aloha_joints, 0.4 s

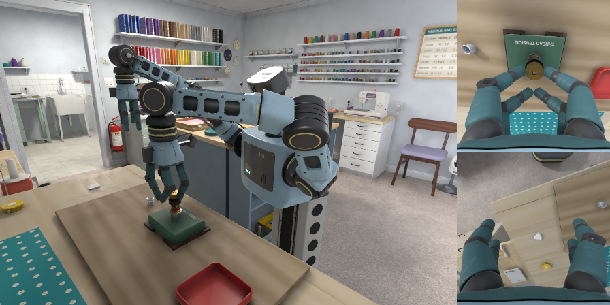R joints 139 12 -128 37 -43 115 109, 522 -204 209, 0 0 -100, 0 100 0, 112, tips 19 -66 131, 19 66 131, -19 66 131, -19 -66 131. L joints 144 27 -129 75 -44 96 143, 499 190 111, 0 0 -100, -33 94 0, 24, tips 18 21 131, 19 -20 131, -19 -8 127, -19 8 127. Torso joints 579. Base. Camera 618 721 384, -44 -84 -31, -89 46 1
[2.512, 0.464, -2.260, 1.305, -0.760, 1.668, 2.491, 0.22, 0.018, 0.021, 0.131, 0.019, -0.020, 0.131, -0.019, -0.008, 0.127, -0.019, 0.008, 0.127, 2.433, 0.216, -2.234, 0.647, -0.745, 2.010, 1.901, 1.00, 0.019, -0.066, 0.131, 0.019, 0.066, 0.131, -0.019, 0.066, 0.131, -0.019, -0.066, 0.131, 0.579, 0.000, 0.000, 0.000]

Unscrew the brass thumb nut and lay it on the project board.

[2.407, 0.492, -2.063, 1.314, -0.875, 1.730, 1.524, 0.26, 0.018, 0.023, 0.131, 0.019, -0.023, 0.131, -0.019, -0.019, 0.130, -0.019, 0.019, 0.130, 2.435, 0.219, -2.234, 0.655, -0.745, 2.007, 1.904, 1.00, 0.019, -0.066, 0.131, 0.019, 0.066, 0.131, -0.019, 0.066, 0.131, -0.019, -0.066, 0.131, 0.579, 0.000, 0.000, 0.000]
